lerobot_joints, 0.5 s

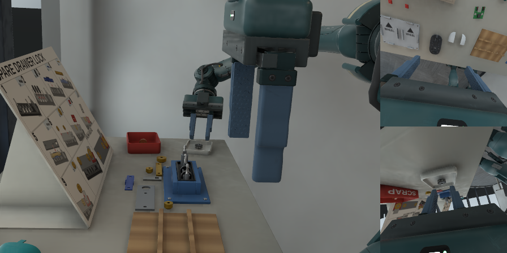R joints 82 82 -109 73 -30 74 -111, 402 -442 42, 13 76 -64, -99 17 0, 31. L joints -30 128 35 99 121 -84 28, 438 342 253, 0 0 -100, 0 -100 0, 110. Torso joints 345. Base. Camera 521 709 360, -8 -97 -25, -100 7 5
{"right_j1.pos": 82.2, "right_j2.pos": 81.7, "right_j3.pos": -109.2, "right_j4.pos": 73.2, "right_j5.pos": -29.7, "right_j6.pos": 73.8, "right_j7.pos": -110.6, "right_grip.pos": 28, "left_j1.pos": -30.5, "left_j2.pos": 127.7, "left_j3.pos": 34.8, "left_j4.pos": 98.7, "left_j5.pos": 121.3, "left_j6.pos": -83.8, "left_j7.pos": 27.9, "left_grip.pos": 100, "t1.pos": 344.8, "forward.pos": 0.0, "left.pos": 0.0, "turn_left.pos": 0.0}

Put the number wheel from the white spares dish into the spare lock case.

{"right_j1.pos": 82.4, "right_j2.pos": 80.2, "right_j3.pos": -112.2, "right_j4.pos": 71.9, "right_j5.pos": -27.8, "right_j6.pos": 72.5, "right_j7.pos": -112.8, "right_grip.pos": 28, "left_j1.pos": -30.5, "left_j2.pos": 127.7, "left_j3.pos": 34.8, "left_j4.pos": 98.6, "left_j5.pos": 121.4, "left_j6.pos": -83.9, "left_j7.pos": 27.8, "left_grip.pos": 100, "t1.pos": 344.2, "forward.pos": -0.1, "left.pos": -0.1, "turn_left.pos": 0.0}
